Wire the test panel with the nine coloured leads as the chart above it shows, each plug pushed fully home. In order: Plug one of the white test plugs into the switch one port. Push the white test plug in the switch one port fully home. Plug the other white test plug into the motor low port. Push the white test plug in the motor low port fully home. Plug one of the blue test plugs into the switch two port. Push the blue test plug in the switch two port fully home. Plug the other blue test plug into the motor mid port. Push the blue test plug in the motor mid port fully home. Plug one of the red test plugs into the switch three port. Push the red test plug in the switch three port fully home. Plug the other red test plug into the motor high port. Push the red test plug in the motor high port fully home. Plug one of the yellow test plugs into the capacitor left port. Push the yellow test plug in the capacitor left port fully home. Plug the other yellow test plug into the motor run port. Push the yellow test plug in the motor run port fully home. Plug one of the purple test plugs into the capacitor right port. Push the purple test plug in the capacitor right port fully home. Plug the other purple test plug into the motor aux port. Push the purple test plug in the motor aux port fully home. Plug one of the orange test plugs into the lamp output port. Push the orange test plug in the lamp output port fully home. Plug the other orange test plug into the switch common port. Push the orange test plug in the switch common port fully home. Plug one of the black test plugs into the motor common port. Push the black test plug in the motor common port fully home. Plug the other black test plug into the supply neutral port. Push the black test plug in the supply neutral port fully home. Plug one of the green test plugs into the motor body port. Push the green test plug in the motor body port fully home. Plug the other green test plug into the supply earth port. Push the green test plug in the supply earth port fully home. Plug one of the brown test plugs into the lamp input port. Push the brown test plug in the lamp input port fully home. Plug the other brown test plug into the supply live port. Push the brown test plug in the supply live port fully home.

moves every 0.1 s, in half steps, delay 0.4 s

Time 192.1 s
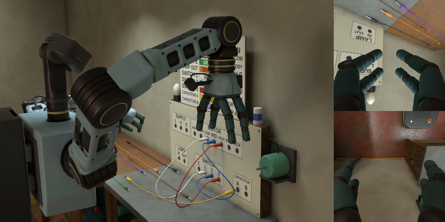C512 R530563489500600500454500589112t519434631i519566631m481566631r481434631e468536454 L465609698536564568412500547022t519519631i519480631m481481631r481519631e370583667

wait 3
L509498484501502498500
L526498469504506498500
L553498443507512498500
L577500418509518494500
L597500398510524493500
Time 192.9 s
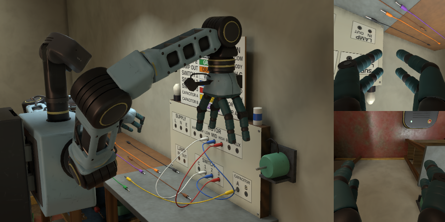C512 R530563489500600500454500589112t519434631i519566631m481566631r481434631e468536454 L466609698536564568412500547022t519519631i519480631m481481631r481519631e370583668

L607500385512526491500e614522526
L612500379513528490500e628518516
L613498377513528490500
L616498377511528488500
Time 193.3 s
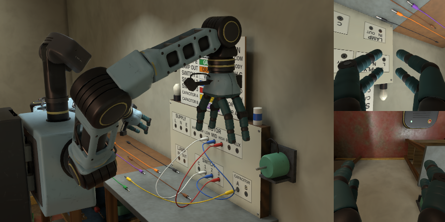C512 R530563489500600500454500589112t519434631i519566631m481566631r481434631e468536454 L475609688542561567415500553022t519519631i519480631m481481631r481519631e377585670

L614500378511528488500
L614500378510528487500
L612502379510528487500
L612504379510530487500
